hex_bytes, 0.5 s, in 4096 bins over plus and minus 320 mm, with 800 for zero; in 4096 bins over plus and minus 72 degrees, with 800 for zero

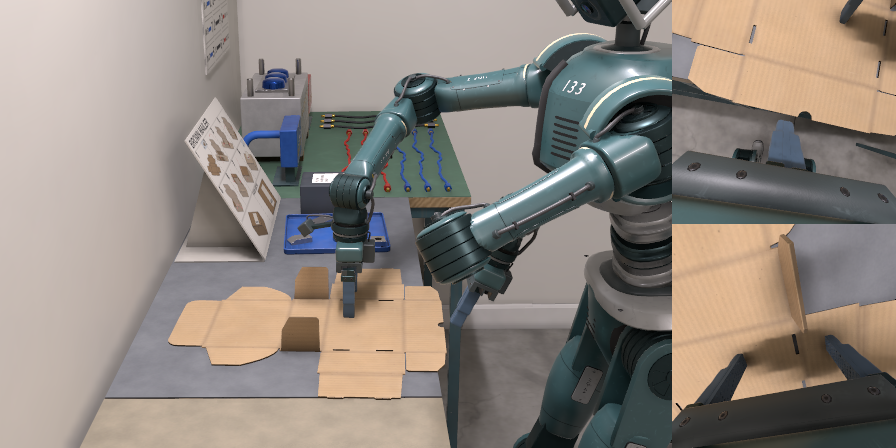R 15 712 1581, -1 100 0, 6 0 100, 105. L 201 696 1454, -43 90 2, 5 0 100, 0. Base. Camera 727, -1 34 94, 100 2 0

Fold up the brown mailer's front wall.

8008008008008008000A882B8068CA7FF80280CFFF800800800
